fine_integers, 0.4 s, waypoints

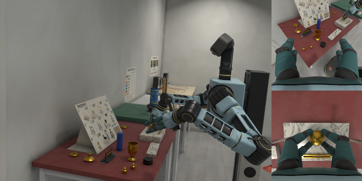R 482 -309 80, 42 -2 -91, 0 -100 2, 18, tips 20 -17 129, 19 18 130, -19 17 130, -19 -17 130. L 334 325 258, 62 -62 -49, -68 -73 6, 112, tips 19 66 131, 19 -66 131, -19 -66 131, -19 66 131. Base. Camera 167 1550 587, 23 -96 -14, -97 -24 6
48170,-30871,7974,30507,49,6737,1840,1955,-1672,12933,1857,1788,13027,-1857,1728,13001,-1857,-1713,12981,33420,32509,25814,22462,-8456,12829,11170,1856,6612,13103,1857,-6616,13100,-1857,-6616,13100,-1857,6616,13100,0,0,0

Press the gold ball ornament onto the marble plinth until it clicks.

48170,-30871,8374,30647,-30,6826,372,1900,-366,12433,1857,-266,12077,-1857,-300,12069,-1857,271,12043,33421,32461,25872,22463,-8465,12836,11170,1856,6612,13103,1857,-6616,13100,-1857,-6616,13100,-1857,6616,13100,-3,0,-1
